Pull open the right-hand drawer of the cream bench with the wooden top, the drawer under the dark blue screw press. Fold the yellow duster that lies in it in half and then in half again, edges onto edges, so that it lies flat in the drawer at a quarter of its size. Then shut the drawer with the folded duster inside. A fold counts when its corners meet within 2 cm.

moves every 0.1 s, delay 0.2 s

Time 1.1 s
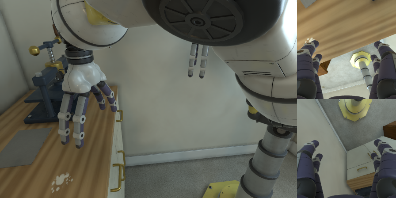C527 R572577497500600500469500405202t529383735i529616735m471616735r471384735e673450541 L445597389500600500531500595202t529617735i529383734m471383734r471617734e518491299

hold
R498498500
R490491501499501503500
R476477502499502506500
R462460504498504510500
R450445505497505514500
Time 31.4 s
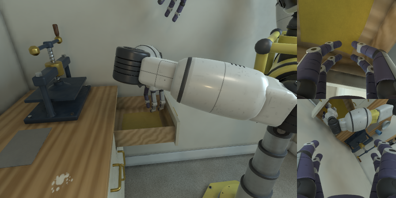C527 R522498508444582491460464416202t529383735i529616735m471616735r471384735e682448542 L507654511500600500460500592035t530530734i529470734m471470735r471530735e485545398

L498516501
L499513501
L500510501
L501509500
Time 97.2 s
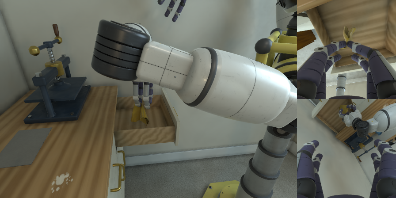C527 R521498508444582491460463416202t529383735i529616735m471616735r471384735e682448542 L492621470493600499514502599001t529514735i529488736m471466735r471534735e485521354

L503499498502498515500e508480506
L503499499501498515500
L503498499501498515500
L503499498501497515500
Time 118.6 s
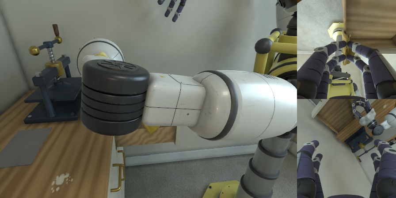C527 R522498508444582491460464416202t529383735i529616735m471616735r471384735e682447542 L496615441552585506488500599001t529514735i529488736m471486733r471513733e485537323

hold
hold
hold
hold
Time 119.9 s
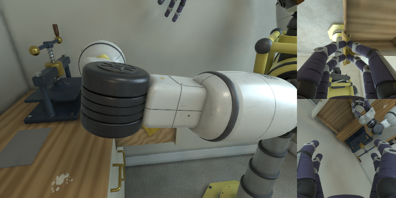C527 R522498508444582491460463416202t529383735i529616735m471616735r471384735e682447542 L496618440549587506487500599001t529514735i529488736m471486733r471513733e486537321

L503513499499500505500e501497499
L502511499499501505500e501496499
L501506499e501498498
L501502500
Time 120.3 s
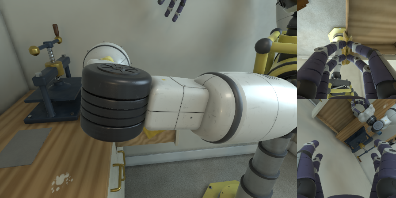C527 R522498508444582491460463416202t529383735i529616735m471616735r471384735e682447542 L497623439543590505488500599001t529514735i529488736m471486733r471513733e486537320

hold
hold
L500500500
hold
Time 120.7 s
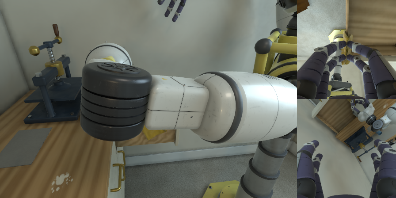C527 R521498508444582491460464416202t529383735i529616735m471616735r471384735e682448542 L498623439542591505488500599001t529514735i529488736m471486733r471513733e486537320

hold
hold
hold
hold
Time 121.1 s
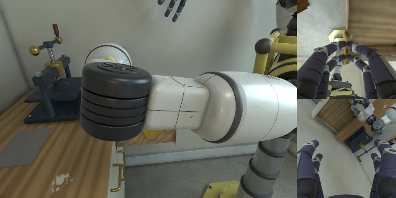C527 R522498508444582491460464416202t529383735i529616735m471616735r471384735e682448542 L498624439542591505488500599001t529514735i529488736m471486733r471513733e486537320

hold
hold
hold
hold
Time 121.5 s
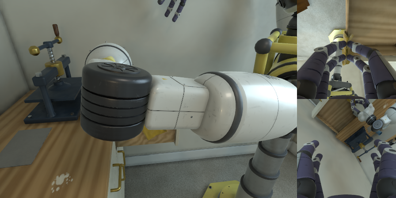C527 R522498508444582491460464416202t529383735i529616735m471616735r471384735e682448542 L498624439542591505488500599001t529514735i529488736m471486733r471513733e486537320

hold
L501502500500500503500
L502504500500500505500
L503505501500500507500
L503505501499500507500
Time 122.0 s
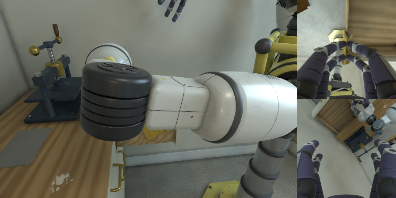C527 R521498508444582491460464416202t529383735i529616735m471616735r471384735e682448542 L498625439539592505488500599001t529514735i529488736m471486733r471513733e487536319

L502506501499500507500
L502506500499500508500
L503506500500500508500
L503505501500500507500
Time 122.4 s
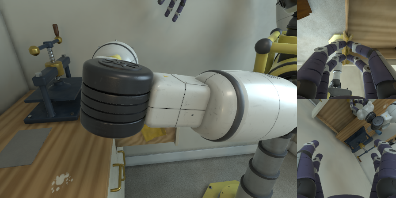C527 R521498508444582491460463416202t529383735i529616735m471616735r471384735e682448542 L498627439529596503488500599001t529514735i529488736m471486733r471513733e487534320

L503505501499500507500
L503505500499500507500
L503505500499500507500
L503505500499500507500
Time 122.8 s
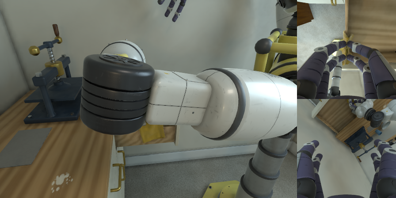C527 R521498508444582491460464416202t529383735i529616735m471616735r471384735e682448542 L499630439518598502488500599001t529514735i529488736m471486733r471513733e487532320

L502506501499500508500e501490505
L502505500499500507500
L503504500500500507500
L503505500500500507500
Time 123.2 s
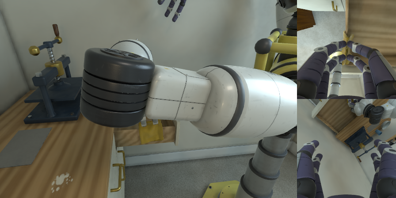C527 R521498508444582491460464416202t529383735i529616735m471616735r471384735e682448542 L499632439508600501488500599001t529514735i529488736m471486733r471513733e487529322

L502505500499500507500
L501503501499500506500
L501501501
hold
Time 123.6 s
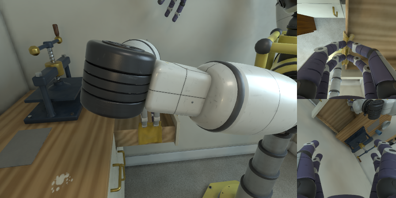C527 R521498508444582491460464416202t529383735i529616735m471616735r471384735e682448542 L500634439498600500487500599001t529514735i529488736m471486733r471513733e487527325

L500500500
hold
hold
L500500500
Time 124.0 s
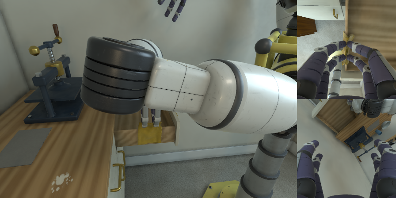C527 R521498508444582491460464416202t529383735i529616735m471616735r471384735e682448542 L500634439497600499487500599001t529514735i529488736m471486733r471513733e487527325

hold
hold
hold
hold
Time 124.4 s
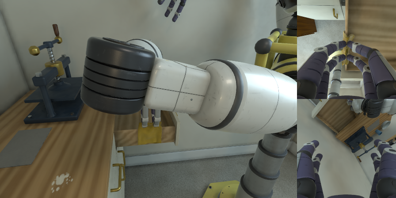C527 R522498508444582491460464416202t529383735i529616735m471616735r471384735e682448542 L500634439497600499488500599001t529514735i529488736m471486733r471513733e487527325

Lm500498499r500502499
hold
hold
Lm500497500r500503500
Lm500497500r500503500
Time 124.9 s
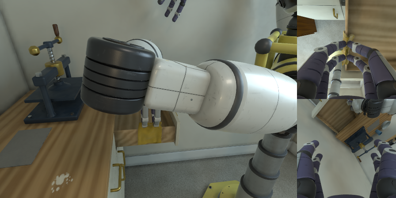C527 R522498508444582491460464416202t529383735i529616735m471616735r471384735e682448542 L500634439497600499487500599001t529514735i529488736m471484732r471514732e487527325

Lm500497500r500503500
Lm500496501r500504501
Lm500496501r500504501
Lm500496501r500504501
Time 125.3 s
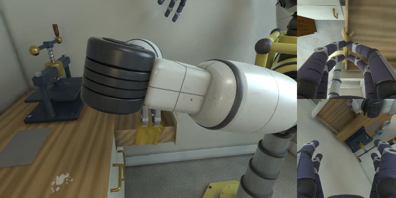C527 R522498508444582491460464416202t529383735i529616735m471616735r471384735e682448542 L500634439497600499487500599001t529514735i529488736m471481732r471518732e487527325

Lm500496500r500504500
Lr500504500
Lm500496501r500504501
Lm500496501r500505501
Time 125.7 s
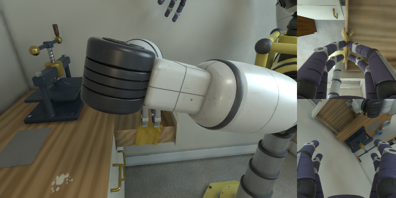C527 R522498508444582491460464416202t529383735i529616735m471616735r471384735e682448542 L500634439497600499487500599001t529514735i529488736m471477733r471522733e487527325

Lm500496501r500505501
L500502500500500501500m500496500
L501503500500500503500m500496500r500504500
L501504500500500504500m500496500r500504500
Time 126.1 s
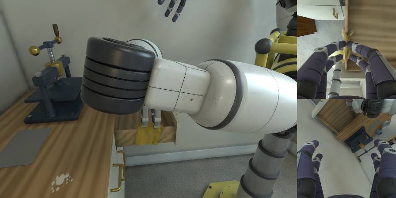C527 R522498508444582491460464416202t529383735i529616735m471616735r471384735e682448542 L500634439497600499487500599001t529514735i529488736m471473734r471527734e487527325

L501504500500500504500m500496501r500504501
L501504500499500504500r500504501
L501503500499500505500
L501503500499500506500
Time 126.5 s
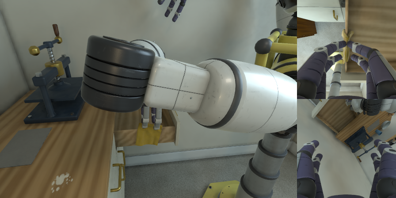C527 R521498508444582491460464416202t529383735i529616735m471616735r471384735e682448542 L500636439491600499487500599001t529514735i529488736m471468734r471532734e487526327

L502503500500500506500
L501502500500500504500
L501501500499500503500
L500501500499500503500
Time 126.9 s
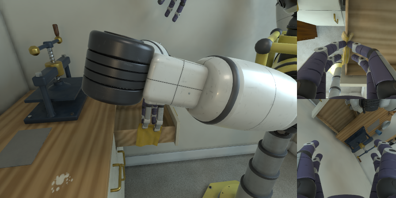C527 R522498508444582491460464416202t529383735i529616735m471616735r471384735e682448542 L500637439483599498487500599001t529514735i529488736m471467735r471533735e487525330

L500501500500500503500
hold
L501500500
hold
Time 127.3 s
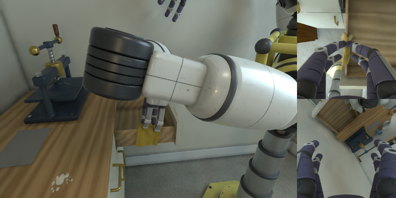C527 R522498508444582491460464416202t529383735i529616735m471616735r471384735e682448542 L500638439479598498487500599001t529514735i529488736m471467735r471533735e487524332

hold
hold
hold
L500501500499500503500
L501502500499500505500
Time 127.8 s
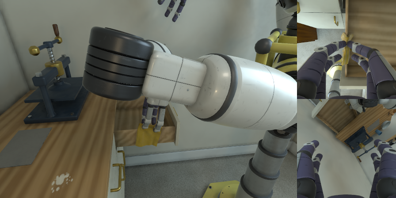C527 R522498508444582491460464416202t529383735i529616735m471616735r471384735e682448542 L500638439479598498487500599001t529514735i529488736m471467735r471533735e486524332

L502503501499500508500
L501504500499500509500e500490518
L501503500499500508500
L501502500499500506500
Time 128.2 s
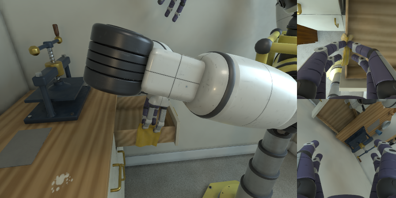C527 R522498508444582491460464416202t529383735i529616735m471616735r471384735e682448542 L500639439470595496487500599001t529514735i529488736m471467735r471534735e486522338

hold
hold
hold
hold
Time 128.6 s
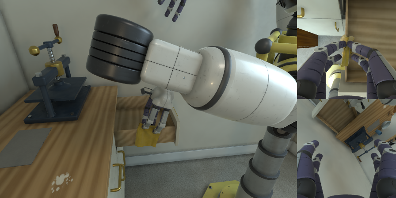C527 R522498508444582491460464416202t529383735i529616735m471616735r471384735e682448542 L500639439464593495487500599001t529514735i529488736m471467735r471534735e486520342

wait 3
Lr500498501
hold
hold
Lr500498501
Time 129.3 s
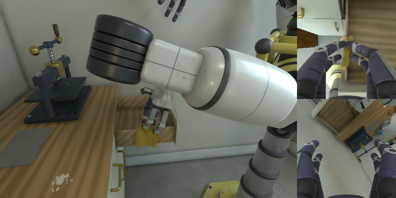C527 R522498508444582491460464416202t529383735i529616735m471616735r471384735e682448542 L500639439465593495487500599001t529514735i529488736m471467735r471532735e486520341

Lr500498501
hold
Lr500497500
Lr500496500
hold
Lr500496499
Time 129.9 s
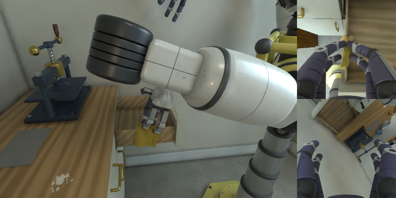C527 R522498508444582491460464416202t529383735i529616735m471616735r471384735e682448542 L500639439465593495487500599001t529514735i529488736m471467735r471528736e486520341

Lr500496499
Lr500496499
Lr500496500
hold
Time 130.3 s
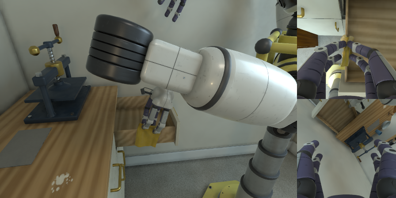C527 R522498508444582491460464416202t529383735i529616735m471616735r471384735e682448542 L500639439465593495487500599001t529514735i529488736m471467735r471524735e486520341

Lr500496499
Lr500496499
L500500500500500501500
L501501500500500502500
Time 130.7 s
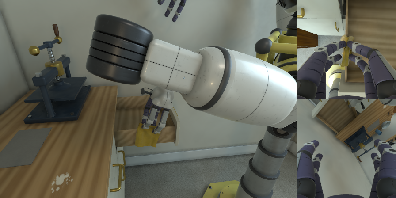C527 R522498508444582491460464416202t529383735i529616735m471616735r471384735e682448542 L500639439465593495487500599001t529514735i529488736m471467735r471520735e486520341

L501502500500500504500
L501502500499500506500
L500502500499500507500
L501502500499500507500
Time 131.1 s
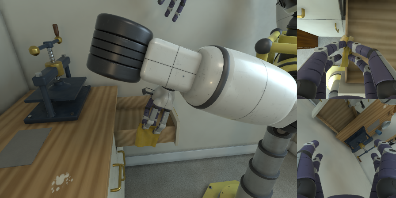C527 R521498508444582491460464416202t529383735i529616735m471616735r471384735e682448542 L500640439460591495487500599001t529514735i529488736m471467735r471519735e486519345

L501502500499500507500
L501502500499500507500
L501503500498500507500
L501503500498500507500
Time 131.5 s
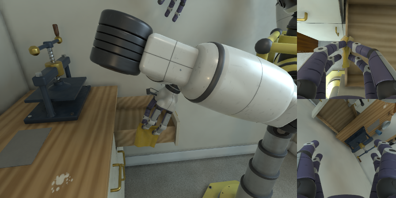C527 R522498508444582491460464416202t529383735i529616735m471616735r471384735e682447542 L500640439450586494487500599001t529514735i529488736m471467735r471519735e486518353

L501503500499500507500
L500502500499500506500
L500501500499501505500e502496517
hold
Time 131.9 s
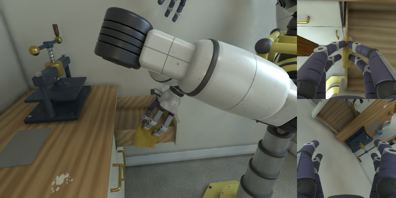C527 R522498508444582491460464416202t529383735i529616735m471616735r471384735e682448542 L500641439442581493487500599001t529514735i529488736m471467735r471519735e486518362

L501500500500500501500
hold
hold
hold
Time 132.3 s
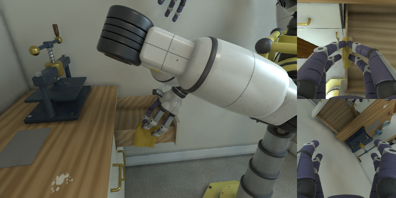C527 R522498508444582491460464416202t529383735i529616735m471616735r471384735e682447542 L500641439440580492488500599001t529514735i529488736m471467735r471519735e486517365

hold
Lr500502500
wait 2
Lr500502500
hold
Lr500502499
Lr500502499
hold
Lr500502499
Lr500502500
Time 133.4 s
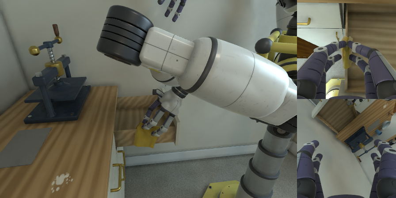C527 R522498508444582491460464416202t529383735i529616735m471616735r471384735e682447542 L500641439440580492488500599001t529514735i529488736m471467735r471524733e486517365

Lr500503500
Lr500504500
hold
L499499500500500498500r500504500
L499498500501500495500r500504501
L499497500501500492500r500504501
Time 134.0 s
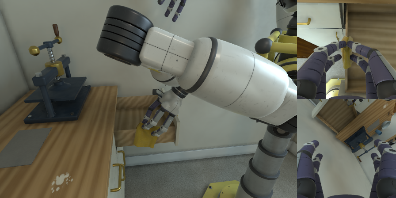C527 R522498508444582491460464416202t529383735i529616735m471616735r471384735e682447542 L500641439441580492488500599001t529514735i529488736m471467735r471528734e486517364

L499497499501500491500r500504501
L499497500501500490500
L499496500501500491500
L499496500502500491500
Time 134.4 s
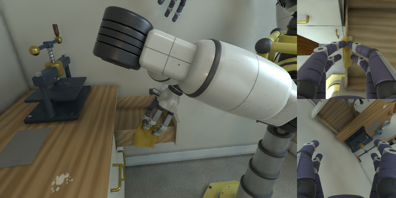C527 R522498508444582491460463416202t529383735i529616735m471616735r471384735e682447542 L500640439452587493488501599001t529514735i529488736m471467735r471532735e486518353

L499497501502500491500r500501500
L499497500501500492500
L499498500501500494500
L499499500501500497500
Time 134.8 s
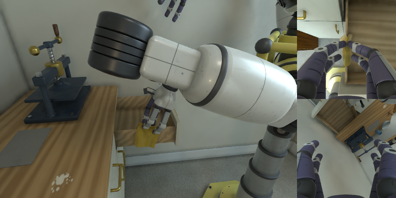C527 R521498508444582491460463416202t529383735i529616735m471616735r471384735e683447542 L500639439463593495488500599001t529514735i529488736m471467735r471533735e486520343

hold
L500500500
hold
L500499500e502495501
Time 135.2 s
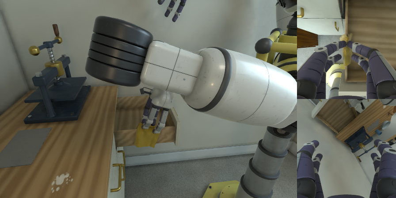C527 R521498508444582491460464416202t529383735i529616735m471616735r471384735e682447542 L500639439466594496488500599001t529514735i529488736m471467735r471533735e486521340

L500495500
L501490500
L501488499
L500489500
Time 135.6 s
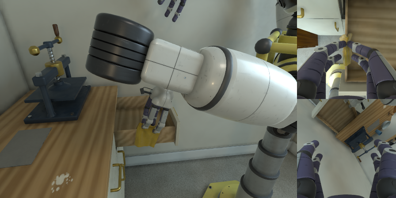C527 R522498508444582491460464416202t529383735i529616735m471616735r471384735e682448542 L500637439466594496488500599001t529514735i529488736m471467735r471533735e487519340

hold
L500498500
hold
L500500500
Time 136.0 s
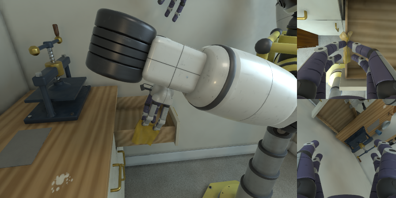C527 R521498508444582491460464416202t529383735i529616735m471616735r471384735e682448542 L500634439466594496488500599001t529514735i529488736m471467735r471533735e487518339

hold
hold
hold
Lm500503500r500498500
hold
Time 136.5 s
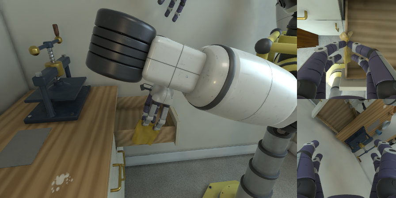C527 R522498508444582491460464416202t529383735i529616735m471616735r471384735e682448542 L500634439466594496488500599001t529514735i529488736m471467735r471533735e487518339

Lr500498501
Lm500503500r500498501
hold
Lr500498500
Lr500498500
hold
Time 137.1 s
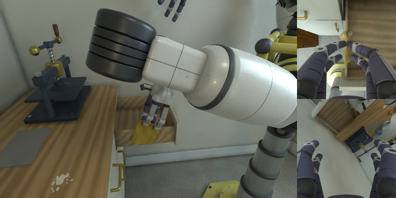C527 R522498508444582491460464416202t529383735i529616735m471616735r471384735e682448542 L500634439466594496488500599001t529514735i529488736m471472735r471529735e487518339

Lr500498500
Lr500498500
hold
Lr500498500
Lr500498500
L500500500499500503500r500498500
L500501500499500507500r500497500
L501501500499500510500
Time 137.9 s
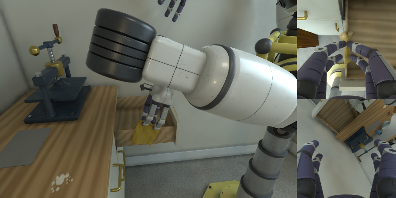C527 R521498508444582491460464416202t529383735i529616735m471616735r471384735e682448542 L500634439464593495488500599001t529514735i529488736m471472735r471526735e487517340

L502501500499500510500r500497500
L501501500499500510500r500497500
L501501500499500510500r500497500
L501501500498500509500r500496499e503491529
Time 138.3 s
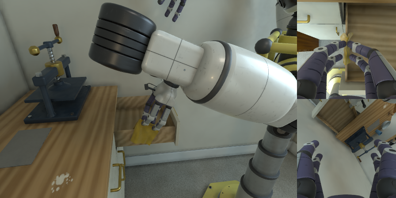C527 R522498508444582491460464416202t529383735i529616735m471616735r471384735e682448542 L500634439453588495488500599001t529514735i529488736m471472735r471523735e487515349

L501501500498500509500r500496499
L501501500498500509500
L501501499499500509500
hold
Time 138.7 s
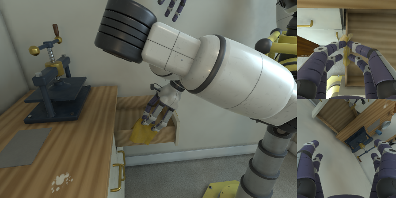C527 R522498508444582491460464416202t529383735i529616735m471616735r471384735e682448542 L500634439442581493488500599001t529514735i529488736m471472735r471519735e488512361

L500500501
L500500500499499500500
hold
hold
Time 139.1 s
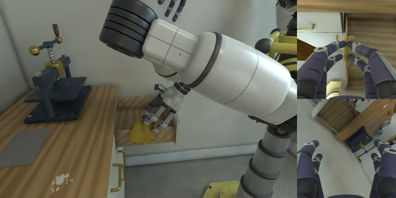C527 R522498508444582491460464416202t529383735i529616735m471616735r471384735e682448542 L500634439436577492488500599001t529514735i529488736m471472735r471518735e489512366

L500500500
hold
hold
hold
L500500500500500503500
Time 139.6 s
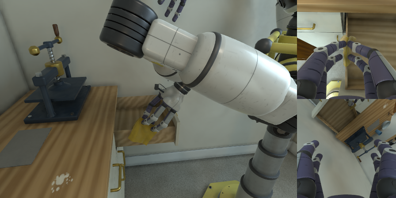C527 R522498508444582491460464416202t529383735i529616735m471616735r471384735e682448542 L500634439436577492487500599001t529514735i529488736m471472735r471518735e489511366

L500501500500500505500
L500501500499500506500
L500501500499500506500
hold
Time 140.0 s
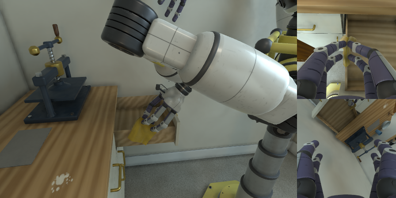C527 R521498508444582491460464416202t529383735i529616735m471616735r471384735e682448542 L499634439431572491487500599001t529514735i529488736m471472735r471518735e489512371

hold
hold
hold
Lm500502500r500495498
Lm500503500
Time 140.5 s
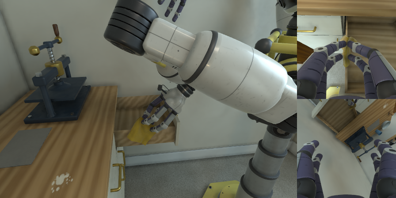C527 R522498508444582491460464416202t529383735i529616735m471616735r471384735e682448542 L499634439430571491487500599001t529514735i529488736m471472735r471518735e490512375

Lr500495498
Lm500503500r500496499
Lm500503500r500496499
Lm500504500r500496499
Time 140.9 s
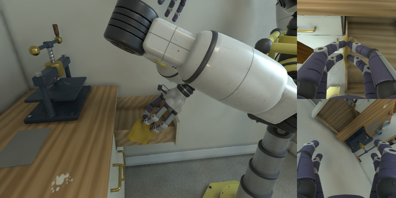C527 R522498508444582491460464416202t529383735i529616735m471616735r471384735e682448542 L499634439430571491487500599001t529514735i529488736m471475735r471513732e490512374

Lm500504499r500496499
Lm500504499r500496499
Lm500504499
Lm500504499
